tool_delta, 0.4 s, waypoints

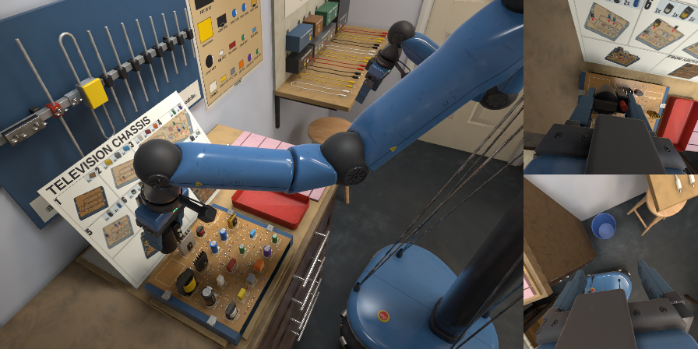R 345 590 1018, -23 96 19, 64 0 77, 94. L -224 542 403, -22 97 13, 47 -1 88, 55. Base. Camera 707, -3 69 72, 100 4 0

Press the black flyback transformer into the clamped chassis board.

R500500500 L492471530501500500490 B500501500
